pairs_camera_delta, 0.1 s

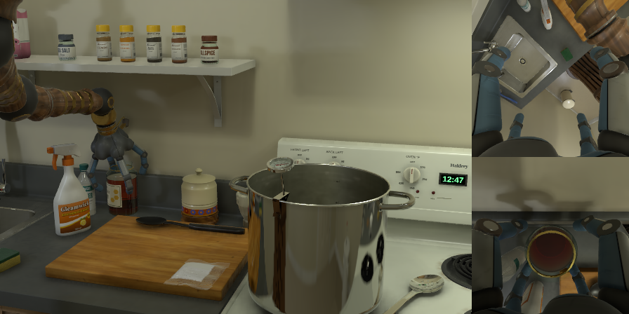R -368 68 1891, 11 82 56, 48 44 -75, 125, tips 0 -73 179, 72 0 179, 0 72 179, -72 0 179. L -675 -276 1503, 1 97 25, 96 7 -29, 195, tips 0 110 179, 110 0 179, 0 -110 179, -110 0 179. Camera 651, -1 -97 -25

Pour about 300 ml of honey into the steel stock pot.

R: position x=-1 y=+0 z=-1 grip=+1 index index_x=+1 index_y=+0 index_z=+0 middle middle_x=+0 middle_y=+0 middle_z=+0 ring ring_x=-1 ring_y=+0 ring_z=+0 | L: rotation rx=+0.1 ry=+0.0 rz=+0.0
